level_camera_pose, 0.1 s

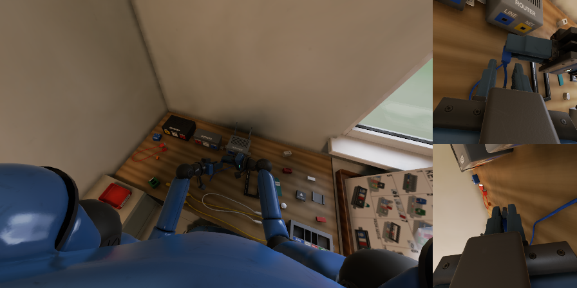R 48 707 407, -77 47 44, 41 88 -23, 12. L 9 697 368, 64 60 48, 77 -47 -43, 27. Base. Camera 789, 0 81 59, 100 0 0
R512677352423547544541588477012 L502674342564560548577453457027 B500500500

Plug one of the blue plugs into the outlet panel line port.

R512677352423547544541588477000 L504676344563560549577453457027
